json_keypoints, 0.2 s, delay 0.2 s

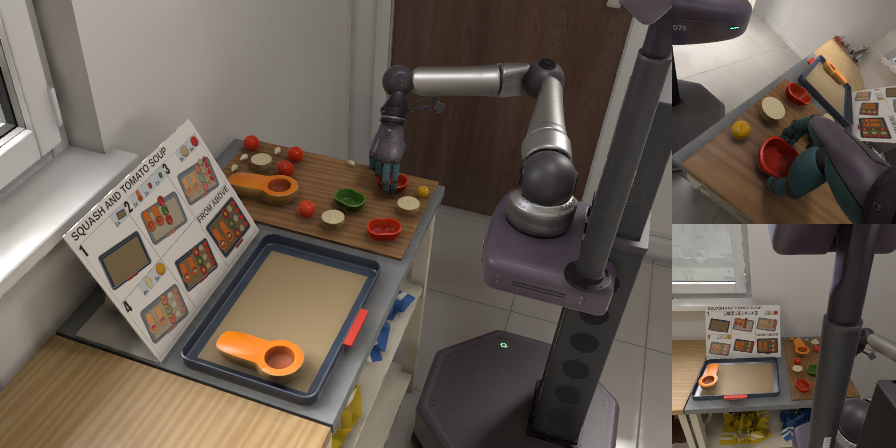R 415 -81 37, 0 0 -100, -14 99 0, 54, tips 15 11 124, 24 80 125, 7 79 126, -10 41 66, -21 39 60. Base. Camera 33 1331 1080, 27 -73 -63, -93 -36 1
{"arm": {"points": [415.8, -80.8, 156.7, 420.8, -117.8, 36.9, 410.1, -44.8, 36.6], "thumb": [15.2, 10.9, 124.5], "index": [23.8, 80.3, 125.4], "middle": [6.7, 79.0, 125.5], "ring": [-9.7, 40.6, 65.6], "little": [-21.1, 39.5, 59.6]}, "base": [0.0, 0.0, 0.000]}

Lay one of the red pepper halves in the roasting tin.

{"arm": {"points": [416.8, -78.2, 175.1, 420.5, -107.0, 55.2, 412.3, -50.5, 55.0], "thumb": [15.2, 17.9, 124.5], "index": [22.9, 76.3, 125.0], "middle": [5.8, 75.1, 125.2], "ring": [-9.7, 40.6, 61.3], "little": [-21.1, 39.5, 56.5]}, "base": [0.0, -0.2, 0.000]}
